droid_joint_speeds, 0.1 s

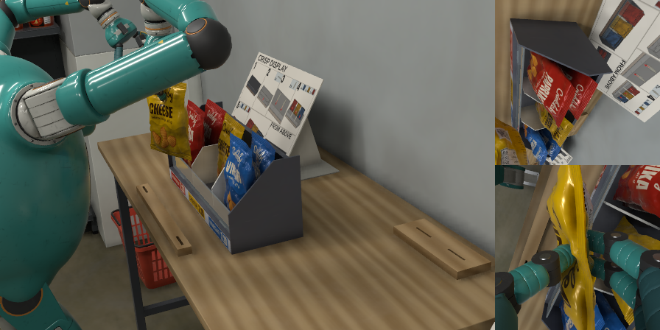R joints 109 69 -59 123 118 -95 71, 332 -130 262, 4 9 -100, 98 21 5, 1, tips 0 -9 143, 12 9 145, -12 10 145. L joints 102 89 -67 123 -74 61 56, 445 165 265, 39 -43 -81, 90 1 43, 126, tips 0 87 139, 12 -85 140, -12 -85 140. Torso joints 473. Base. Camera -401 -1499 672, 53 76 -36, 80 -59 -7

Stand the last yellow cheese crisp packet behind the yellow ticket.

[-0.06, 0.01, -0.03, 0.20, -0.07, -0.13, -0.26, 1.00, 0.000, 0.000, 0.000, 0.000, 0.000, 0.000, 0.000, 0.000, 0.000, -0.01, -0.01, 0.00, -0.01, 0.00, 0.00, -0.01, 0.00, 0.000, 0.000, 0.000, 0.000, 0.000, 0.000, 0.000, 0.000, 0.000, 0.001, 0.000, 0.000, 0.00]
